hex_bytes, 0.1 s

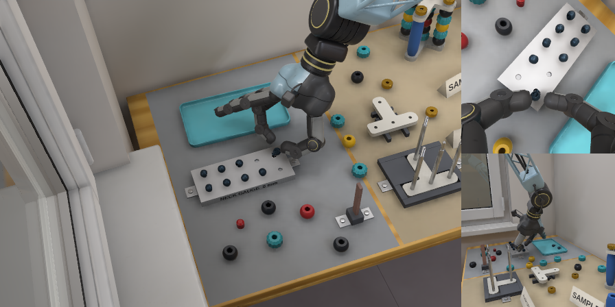R 22 893 722, -42 86 -30, -79 -18 59, 15, tips 0 -20 158, 30 125 157, 0 18 160, -30 125 156. Base. Camera 1715, -6 78 62, 100 8 0

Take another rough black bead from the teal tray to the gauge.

7F57FE80C7867C08D2E71800800800800800800800800800800800800800800800
